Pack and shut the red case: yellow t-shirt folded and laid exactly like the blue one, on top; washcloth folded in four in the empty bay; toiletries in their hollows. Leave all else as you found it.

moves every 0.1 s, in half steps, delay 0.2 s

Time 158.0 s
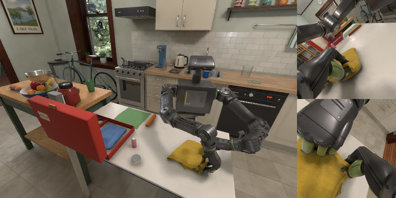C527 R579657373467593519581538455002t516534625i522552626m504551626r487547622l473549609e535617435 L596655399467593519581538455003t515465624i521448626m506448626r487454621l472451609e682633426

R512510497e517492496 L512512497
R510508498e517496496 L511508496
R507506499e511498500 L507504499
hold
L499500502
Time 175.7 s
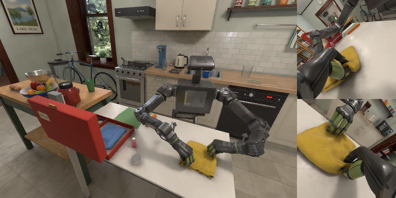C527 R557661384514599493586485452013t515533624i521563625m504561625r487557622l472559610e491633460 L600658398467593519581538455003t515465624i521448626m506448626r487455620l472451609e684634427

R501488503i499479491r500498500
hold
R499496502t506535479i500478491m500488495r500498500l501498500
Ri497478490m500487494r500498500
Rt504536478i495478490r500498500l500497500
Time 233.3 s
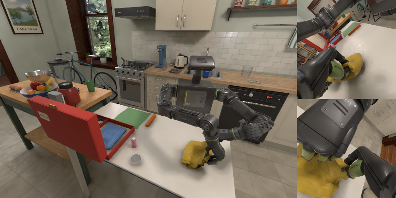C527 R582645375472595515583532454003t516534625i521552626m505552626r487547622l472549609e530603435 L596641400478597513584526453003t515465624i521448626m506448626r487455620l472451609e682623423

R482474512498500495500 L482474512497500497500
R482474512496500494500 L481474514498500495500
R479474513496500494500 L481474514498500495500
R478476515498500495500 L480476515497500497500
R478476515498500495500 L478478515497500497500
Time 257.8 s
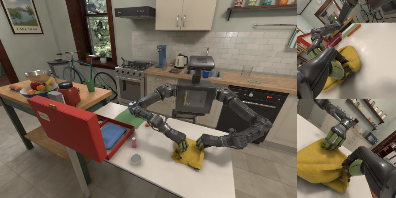C527 R555651396534592481580461455000t513542624i522550625m504552627r487547622l472549609e478629475 L587658408467593518581537455003t515465624i521448626m506448626r487455620l472451609e683629425

R497512501498500495500
R494514504498500495500
R496514505497500497500
R493510506497502497500
R492506508497500497500
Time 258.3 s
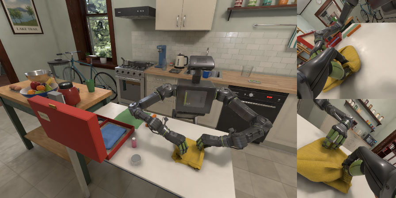C527 R555655396538590479579457456000t513542624i522550625m504552627r487547622l472549609e478632477 L587658408467593518581537455003t515465624i521448626m506448626r487455620l472451609e683629425

R490504507497500497500
R491502505497500497500
R496500505
R498500504
hold
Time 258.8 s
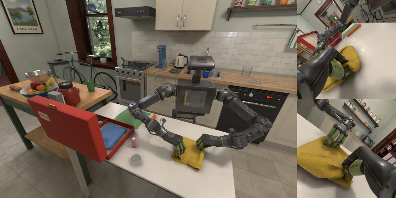C527 R553656397541588477577453457000t513542624i522550625m504552627r487547622l472549609e477634480 L587658408467593518581537455003t515465624i521448626m506448626r487455620l472451609e683629425

hold
Rt508542474i496474486
R502496501t506529485i497485493m501493495r500507501l498506501
Rt503501497i499507499m500510499r499516501l498514501
R502496501t502479500i499524501m500523500r500524500l500525500
R501496503t502475501i497525500m500519499r500517500
R501494503t501476502i498520499m500513499r501509499
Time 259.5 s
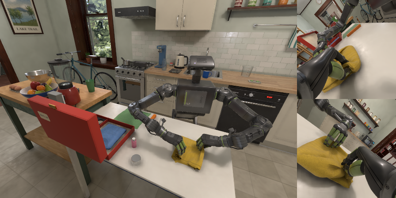C527 R553656397541588477577453457000t513543622i523554625m504558626r487558623l470559610e477634481 L587658408467593518581537455003t515465624i521448626m506448626r487455620l472451609e683629425

Rt500491501i499506499m500504499r501506499l501505499
R502494501t500498500m500501500
R504492502503500503500t500501500i500498500
R504488500505500509500
R506486501506500511500
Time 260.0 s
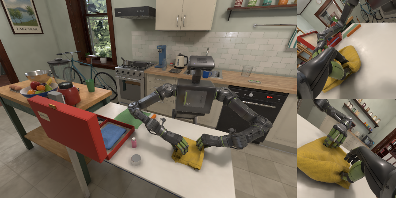C527 R553655397540589477577454457042t515518624i521575625m504575625r488574622l472577609e477634481 L587658408467593518581537455003t515465624i521448626m506448626r487455620l472451609e683629425

R506484501505500509500
R504484500505500509500
R504484500506500511500
R504484500506500511500
R505486498506500511500
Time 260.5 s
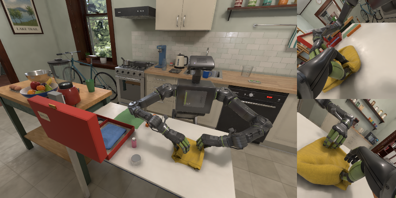C527 R553652397532593482581463454041t515519624i521574625m504575625r488575622l472577609e478630477 L587658408467593518581537455003t515465624i521448626m506448626r487455620l472451609e683629425

R508484497509500515500
R510482498511500520500
R512482497510500522500
R513482495511500520500e519464460
R512482497513500521500
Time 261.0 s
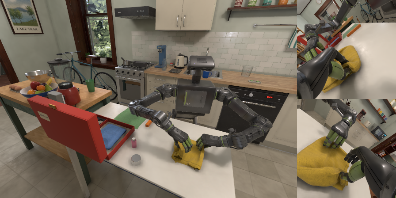C527 R555649396518598490585479452041t515519624i521574625m504575625r488575622l472577609e480624470 L587658408467593518581537455003t515465624i521448626m506448626r487455620l472451609e683629425

R511482496511500520500
R507488499507500514500
hold
R501498503
hold
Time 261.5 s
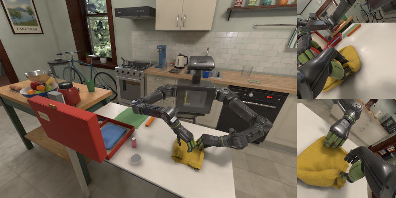C527 R556645395503600498587497451041t515519624i521574625m504575625r488575622l472577609e486616461 L587658408467593518581537455003t515465624i521448626m506448626r487455620l472451609e683629425

hold
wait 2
R501500503t500501500m500499500r500499500l500498500
R505510502505500509500t500504500i500499500r500498500
R510520502510500517500t500513498i500495499m500497499
R514522504513500521500t500504500i500498500m500499500
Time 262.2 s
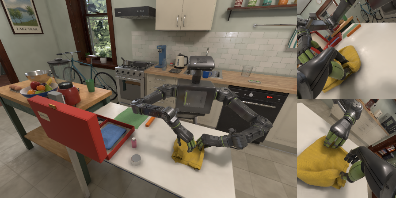C527 R556646395502600499587498451040t515519624i521574625m504574625r488574622l472576609e486616460 L587658408467593518581537455003t515465624i521448626m506448626r487455620l472451609e684629425

R512524503513500521500t501511497i500494499m500496499
R514524504510500522500t500494501i500501501m500500501
R512524503511500520500
R507522503508500512500
R503522503
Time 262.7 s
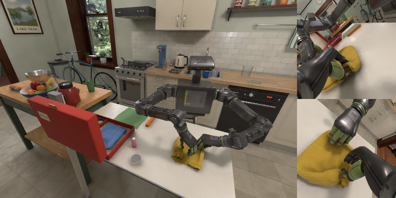C527 R559653396482598510585520452029t516527623i521570625m504572625r488573622l472575609e492614453 L587658408467593518581537455003t515465624i521448626m506448626r487455620l472451609e683629425

R499522502
R499518502
R499512502
hold
hold
